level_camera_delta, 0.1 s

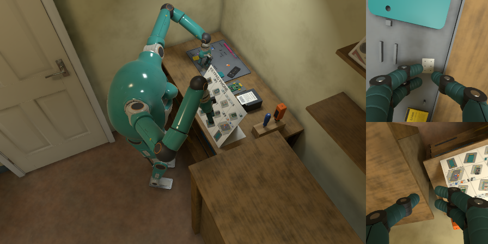R 99 1040 757, 26 97 -1, -12 4 99, 22, tips 0 -20 145, 12 19 146, -12 19 147. L 112 1400 1498, -1 100 0, -86 -1 -52, 12, tips 0 15 145, 12 -14 147, -12 -14 146. Base. Camera 2275, -2 82 58, 100 3 0

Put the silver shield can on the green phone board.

R500500500500500500501t500500500i500499500m500500500 L500502500500500500499t500500500i500499500m500500500 B500500500
